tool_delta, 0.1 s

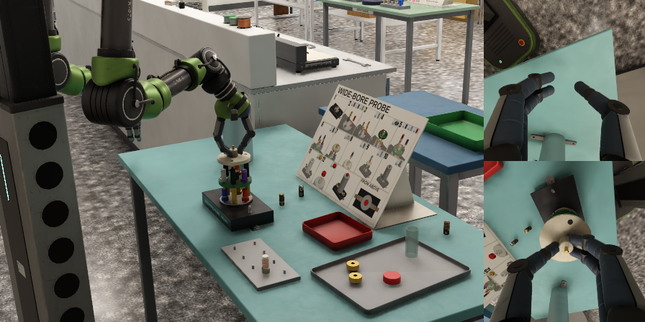R -48 571 1648, -1 100 1, -99 -1 -16, 12, tips 0 -14 145, 12 15 146, -12 14 147. L -376 656 2083, 0 100 0, 3 0 100, 30, tips 0 24 145, 12 -23 146, -12 -22 146. Base. Camera 1511, -2 34 94, 100 5 0

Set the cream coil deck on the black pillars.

R500500506500500499488t500512495i500490496m500489496 L500500500500500500501t500499500i500500500m500500500 B500500500
